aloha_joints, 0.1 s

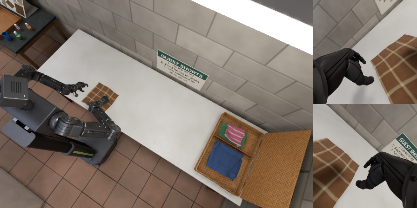R joints 29 42 -84 115 -13 -69 90, 391 -105 136, 14 6 -99, 99 3 14, 28, tips 12 11 104, 13 67 105, 5 36 62, -8 34 55, -18 33 50. L joints 38 47 -95 116 -12 -66 98, 393 125 138, 14 -6 -99, -99 4 -14, 28, tips 13 -11 104, 13 -67 105, 5 -36 63, -8 -34 56, -18 -33 50. Torso joints 936. Base. Camera 147 -751 1583, 30 16 -94, 53 -85 3
[0.662, 0.823, -1.650, 2.030, -0.205, -1.153, 1.702, 0.35, 0.013, -0.011, 0.104, 0.013, -0.067, 0.105, 0.005, -0.036, 0.063, -0.008, -0.034, 0.056, -0.018, -0.033, 0.050, 0.501, 0.738, -1.464, 2.010, -0.220, -1.200, 1.568, 0.34, 0.012, 0.011, 0.104, 0.013, 0.067, 0.105, 0.005, 0.036, 0.062, -0.008, 0.034, 0.055, -0.018, 0.033, 0.050, 0.936, 0.000, 0.000, 0.000]

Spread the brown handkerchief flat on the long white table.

[0.661, 0.814, -1.649, 2.004, -0.200, -1.135, 1.704, 0.35, 0.013, -0.011, 0.104, 0.013, -0.067, 0.105, 0.005, -0.037, 0.062, -0.009, -0.034, 0.056, -0.018, -0.032, 0.051, 0.500, 0.727, -1.463, 1.984, -0.217, -1.189, 1.571, 0.35, 0.013, 0.011, 0.104, 0.013, 0.067, 0.105, 0.005, 0.036, 0.062, -0.008, 0.034, 0.055, -0.018, 0.033, 0.049, 0.936, 0.000, 0.000, 0.000]
